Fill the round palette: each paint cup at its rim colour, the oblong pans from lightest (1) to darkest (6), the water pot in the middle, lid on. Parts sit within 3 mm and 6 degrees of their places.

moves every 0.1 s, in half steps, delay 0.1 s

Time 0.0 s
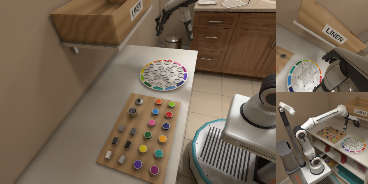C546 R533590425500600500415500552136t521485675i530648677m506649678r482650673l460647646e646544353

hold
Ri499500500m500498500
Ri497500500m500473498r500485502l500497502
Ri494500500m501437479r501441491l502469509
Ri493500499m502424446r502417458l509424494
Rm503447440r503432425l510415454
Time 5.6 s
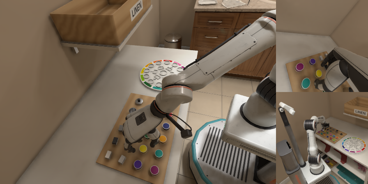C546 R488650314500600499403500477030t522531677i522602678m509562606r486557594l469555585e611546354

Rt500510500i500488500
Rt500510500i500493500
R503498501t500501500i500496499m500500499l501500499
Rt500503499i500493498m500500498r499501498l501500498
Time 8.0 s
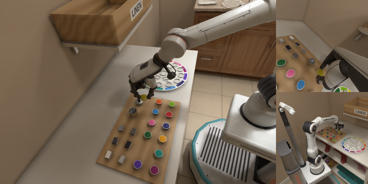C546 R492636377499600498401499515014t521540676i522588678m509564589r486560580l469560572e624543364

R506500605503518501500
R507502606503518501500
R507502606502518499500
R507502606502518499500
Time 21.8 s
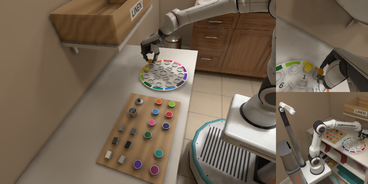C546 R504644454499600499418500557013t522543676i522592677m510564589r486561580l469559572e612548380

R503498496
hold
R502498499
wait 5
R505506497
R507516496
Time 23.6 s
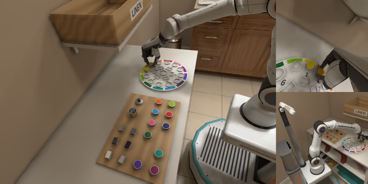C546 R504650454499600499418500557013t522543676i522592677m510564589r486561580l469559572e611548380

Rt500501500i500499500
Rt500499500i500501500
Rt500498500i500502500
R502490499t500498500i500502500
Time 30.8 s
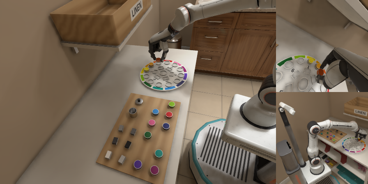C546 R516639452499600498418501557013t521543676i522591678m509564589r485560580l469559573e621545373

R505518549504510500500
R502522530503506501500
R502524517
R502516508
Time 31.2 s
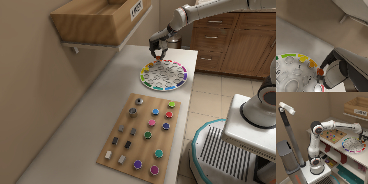C546 R516644460499600499421500561013t521543676i522591678m509564589r485560580l469559573e617546378

hold
hold
hold
hold
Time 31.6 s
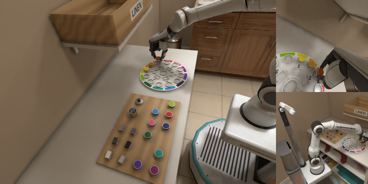C546 R516645460499600499421500561013t521543676i522591678m509564589r485560580l469559573e617546378

hold
hold
R503498496
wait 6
R502508499
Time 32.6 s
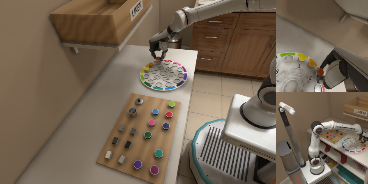C546 R517645460499600499421500561013t521543676i522591678m509564589r485560580l469559573e618546377

R504516498
R503520496
R504516498
R502514499t502509498r500502499
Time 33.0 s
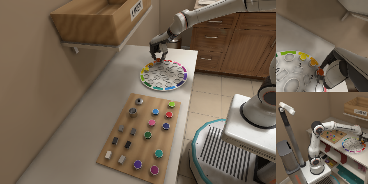C546 R517648460499600499421500561013t521543676i522591678m509564589r485560580l469559573e617546378

R502510499
R502506499
hold
hold
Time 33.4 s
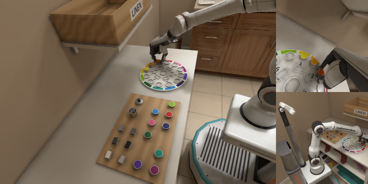C546 R517650460499600499421500561013t522543676i522591678m509564589r486561579l469559573e616546378

hold
Rt500504499i500496499
R502500499t499500500i500499500
Rt500499500i500501500
Rt500498500i500502500
R502490499i500502500
R502482499t500497500i500503500
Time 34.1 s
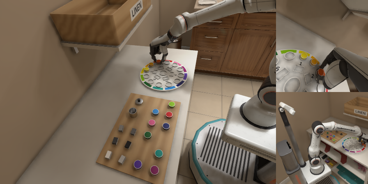C546 R517650460499600499421500561016t521541676i522593678m509564589r486561579l469559573e617546378

R502470499t500491500i500508500m500498506r500498505l501498503
R501462497t500485500i500514500m500499508l501496505
R500464487500498500500t500486500i500513500m500500508r500497509l501498507
R501474470500494500500m500500508r500499506l500499504
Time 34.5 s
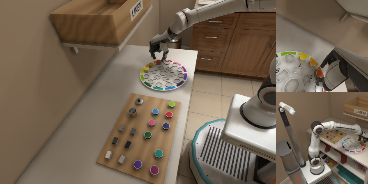C546 R517644459499600500421499561033t521529676i522605678m509563596r486559584l470556577e619545376

R503480449500490500500m499499507r500500505l500500503
R505480430500488500500m499499506r500500503l500500502
R505482412500486500500t500499500r500500503l501500502
R505486399499482498500r500500503l501500502
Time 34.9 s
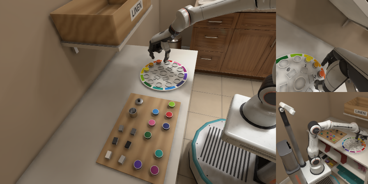C546 R517640447499600500417499555041t521523676i522610678m508562605r486558591l469556581e625544369

R505488394497482499500r500499502l501500503
R503492395497482499500r500499502
R503494395497482499500
R505496394497484499500
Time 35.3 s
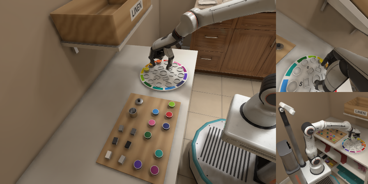C546 R518638424499600500410499543041t521523676i522610678m508562605r486557594l470556584e635543361

R505496394498484501500
R505498394497482499500
R504500397497482499500
R502502394496482500500
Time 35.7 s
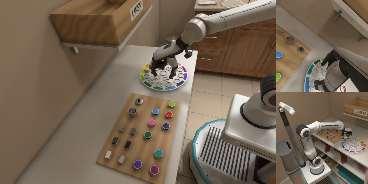C546 R519637402500600501405499532041t521523676i522610678m508562605r486557594l470556584e645543358

R504504393496484500500
R505504394497484499500
R504506393497482499500
R502508394496482500500
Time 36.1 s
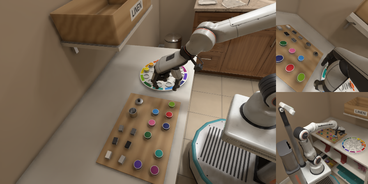C546 R519638379500600501402499520041t521523676i522610678m508562605r486557594l470556584e651544359

R501508405496482500500
R502508416497484499500
R502512434497486499500
R501516450496490500500
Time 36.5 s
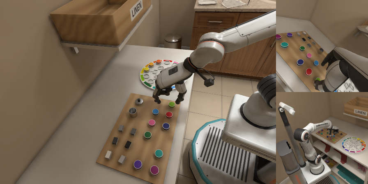C546 R520640359500600501400500508041t521523676i522610678m508562605r486557594l470556584e652544362

R502522468496494502500
R502524481498496501500
R501516493
hold
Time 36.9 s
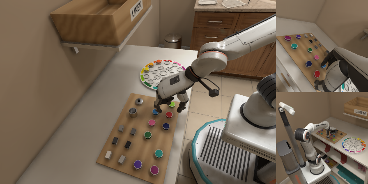C546 R520645353500600500400500503041t521523676i522610678m508562605r486557594l470556584e650544362

R500498500
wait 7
R501500502
hold
hold
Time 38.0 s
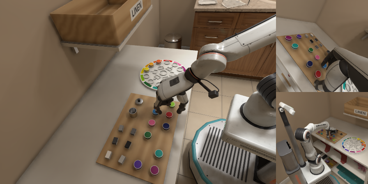C546 R520645353500600499400500503041t521523676i522610678m508562605r486557594l470556584e650544362

R501498502
hold
R501502502t500504500i500498500
R501516502t500509500i500492500
R502530504t500513500i500489500
R501530502t500512500i500489500
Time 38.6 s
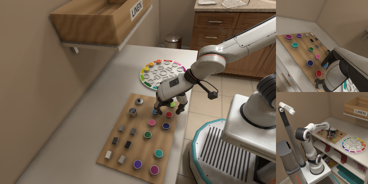C546 R520648353500600499400500503030t521531676i522603678m508562605r486557594l470556584e648544362

R501520502t500510500i499489500
R501508502t500510500i500489500
Rt500500499i500498500
Rt500504499i500495499m500500498r500500497l500500498
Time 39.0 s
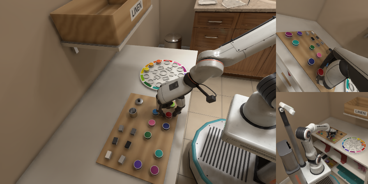C546 R520651354500600499400500503014t521541677i522593678m508562605r486557594l470556584e647544362

Rt501508498i501492498m501500495r500500496l501500496
Rt501509498i501491497r500500496
R500492500t501509498i501492498m500500495r500500496l501501496
R500482500m500500496r500500496l501501496
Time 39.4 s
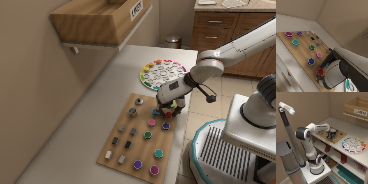C546 R520651353500600499400500503013t522542676i522591677m509562600r486557589l470556580e647544362

R503470501m500500496r500500496
R502462504m500500496r500501496l500501497
R503464514499504498500m500500496r499501496l500501497
R504468529499506498500m500500496r499501496l500501497
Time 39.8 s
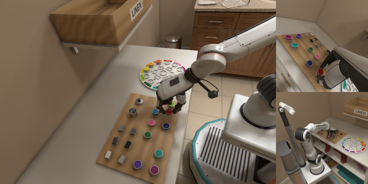C546 R520644354500600499400500504013t522543676i522591678m509562594r486558584l470558576e651544362

R506472551500510500500m500500496r499501497l500501497
R508474568500514500500
R510478587500518500500m500502498r500502498l500501499
R510484600500518500500
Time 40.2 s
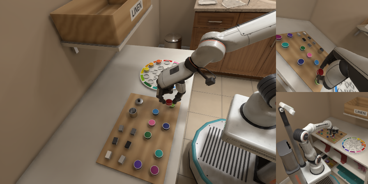C546 R521638368499600498401500514013t522543676i522591678m509563590r486559581l469559573e654545360

R512488608502518499500
R511492606502518499500m500500499r499502499
R512496608502518499500
R511498606504518498500
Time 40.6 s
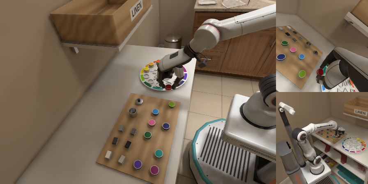C546 R524637391499600497404500527013t522543676i522591678m509564589r485561580l469559573e651545356

R511496606504520500500
R512498608504520500500
R512502608502518499500
R510504605502518499500
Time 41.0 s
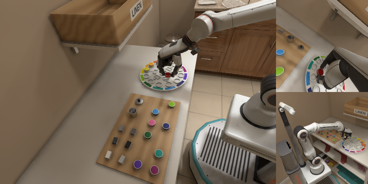C546 R526636414499600498408500540013t522543676i522591678m509564589r485561580l469559573e644544356

R511504606504520498500
R511504606504520500500
R511506606504518500500
R511508606503518501500
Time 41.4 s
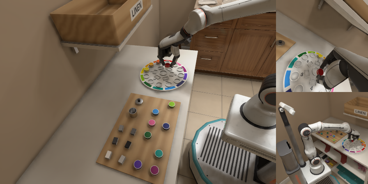C546 R528637436499600498415500552013t522543676i522591678m509564589r485561580l469559573e635543361

R510508596502518499500
R510510582504518498500
R508514563504516500500
R505518549504512500500
